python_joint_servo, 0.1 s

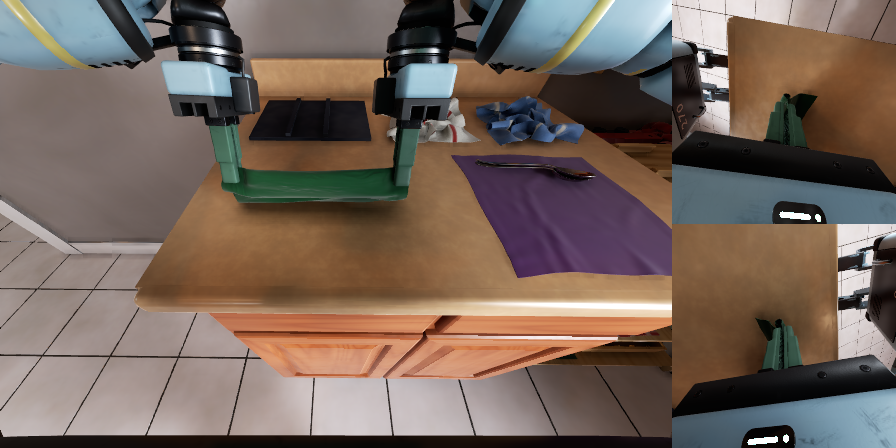R joints 145 21 -90 80 125 -109 -23, 491 -90 972, -34 0 -94, -94 3 34, 3. L joints 148 26 -95 82 125 -111 -32, 498 146 972, -34 4 -94, 94 -4 -34, 4. Torso joints 262. Base. Head 0 49. Camera 235 0 1160, 66 0 -75, 0 -100 0
right.servo_j([2.536, 0.359, -1.568, 1.402, 2.190, -1.896, -0.393])
right.gripper.move(0.003)
left.servo_j([2.585, 0.462, -1.652, 1.433, 2.189, -1.931, -0.561])
left.gripper.move(0.004)
torso.move(0.262)
base.move(0.000, 0.000, 0.000)
head.move(0.001, 0.848)

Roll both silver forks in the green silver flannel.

right.servo_j([2.516, 0.347, -1.564, 1.367, 2.227, -1.926, -0.397])
right.gripper.move(0.005)
left.servo_j([2.567, 0.446, -1.653, 1.396, 2.224, -1.968, -0.565])
left.gripper.move(0.005)
head.move(0.003, 0.848)
